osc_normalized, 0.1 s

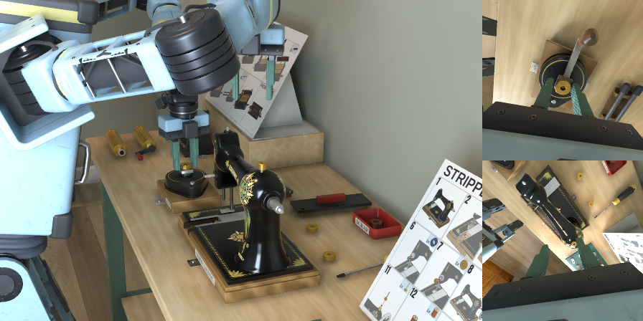R 386 -259 351, -1 0 -100, 90 -43 0, 50. L 345 106 86, 0 1 -100, 99 17 0, 34. Base. Camera -41 -1455 696, 30 89 -35, 95 -32 0

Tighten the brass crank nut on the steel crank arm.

[0.000, 0.000, 0.000, 0.000, 0.000, 0.000, 0.08, 0.000, 0.000, 0.000, 0.003, 0.002, 0.249, 0.38, 0.000, 0.000, 0.000]
